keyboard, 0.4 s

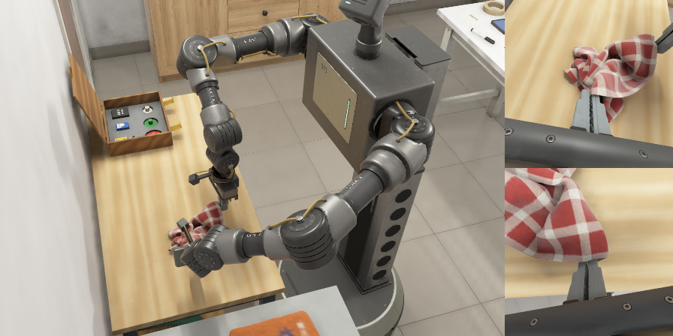R -81 1245 1084, -2 100 1, -43 -1 90, 3. L -163 1230 908, -21 73 65, 96 2 29, 2. Base. Camera 2111, 0 71 71, 100 -1 0

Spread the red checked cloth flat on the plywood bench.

R> a26 r77 w56 k2 q13 z3 L> d23 r85 w30 k10 l3 x2
